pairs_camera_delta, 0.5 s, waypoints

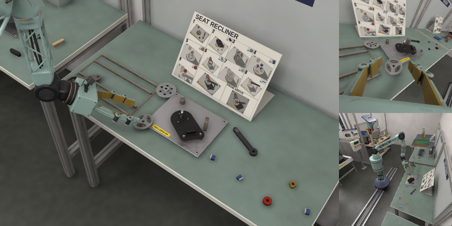R -150 -7 1676, 85 26 46, 21 64 -74, 101. Base. Camera 2242, 0 -64 -77

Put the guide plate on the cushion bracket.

position x=+31 y=+24 z=+36 rotation rx=-1.0 ry=-0.2 rz=-0.3 grip=-3 | base forward=+0 left=+0 turn_left=+0.0
